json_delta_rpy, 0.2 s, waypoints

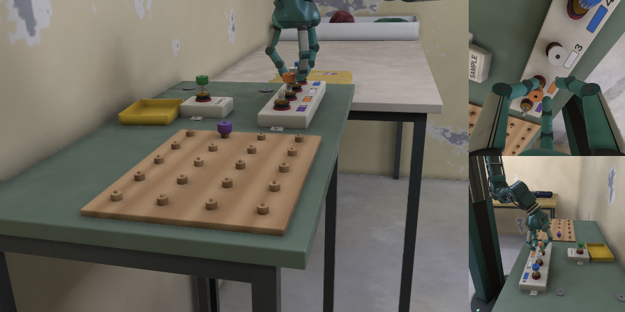R 440 -173 85, 0 0 -100, -96 -27 0, 33, tips 0 -24 153, 22 12 152, -21 12 152. Base. Camera -71 785 292, 54 -77 -34, -82 -57 -4

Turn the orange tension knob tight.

{"arm": {"position": {"x": 0.8, "y": -1.3, "z": -0.1}, "grip": 0.23, "thumb": {"thumb_x": 0.0, "thumb_y": -0.3, "thumb_z": 0.4}, "index": {"index_x": 0.4, "index_y": -0.3, "index_z": -0.4}, "middle": {"middle_x": 0.1, "middle_y": 0.4, "middle_z": -0.1}}, "base": {"forward": 0.2, "left": 0.0, "turn_left": 0.0}}
